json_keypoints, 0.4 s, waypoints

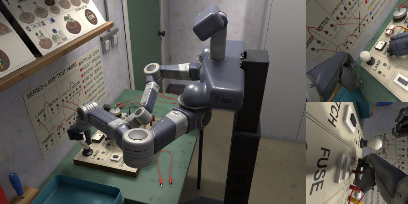R 526 69 50, 57 -45 -69, 63 78 1, 0, tips 15 37 106, 18 58 110, 6 45 63, -10 43 56, -22 41 51. L 552 264 160, 0 0 -100, -90 43 0, 10, tips 18 -29 106, 18 -65 108, 6 -43 74, -10 -41 66, -22 -39 59. Base. Camera -44 1039 874, 28 -82 -50, -95 -30 -5
{"right": {"points": [458.4, 122.6, 132.4, 520.1, 60.9, 49.4, 532.7, 76.4, 49.7], "thumb": [14.8, 36.9, 105.6], "index": [18.2, 57.7, 109.6], "middle": [6.5, 45.4, 63.1], "ring": [-10.1, 43.3, 55.9], "little": [-21.6, 41.2, 50.9]}, "left": {"points": [552.2, 263.8, 280.1, 538.7, 270.6, 160.1, 565.8, 257.8, 160.0], "thumb": [17.8, -29.1, 106.4], "index": [17.5, -64.6, 107.7], "middle": [6.4, -43.5, 74.3], "ring": [-9.6, -40.5, 65.8], "little": [-21.7, -39.5, 59.1]}, "base": [0.0, 0.0, 0.000]}

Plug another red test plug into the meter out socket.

{"right": {"points": [456.1, 120.9, 121.2, 517.5, 59.7, 37.6, 530.0, 75.3, 37.8], "thumb": [20.0, 57.1, 93.0], "index": [23.2, 35.4, 92.5], "middle": [6.5, 45.5, 63.1], "ring": [-10.3, 43.5, 55.5], "little": [-21.1, 41.2, 50.9]}, "left": {"points": [553.0, 264.2, 279.7, 539.5, 270.8, 159.7, 566.5, 258.1, 159.7], "thumb": [17.6, -28.9, 106.6], "index": [17.4, -64.4, 107.7], "ring": [-9.7, -40.3, 65.3], "little": [-21.5, -39.5, 59.2]}, "base": [0.0, 0.1, 0.001]}
